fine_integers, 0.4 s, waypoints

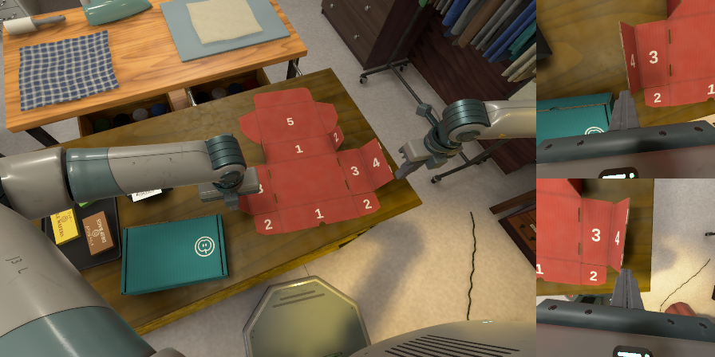R 462 -278 89, 2 0 -100, -1 -100 0, 0. L 462 215 88, 1 -1 -100, -1 -100 1, 0. Base. Camera 214 212 781, 40 -14 -91, -21 -98 5
46194,-27791,8854,-31396,119,-248,0,46229,21524,8814,31313,-101,191,0,0,0,0

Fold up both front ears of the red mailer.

42430,-24371,4298,-31378,120,-162,500,42546,18116,4213,31299,-95,143,8,14,-2,0
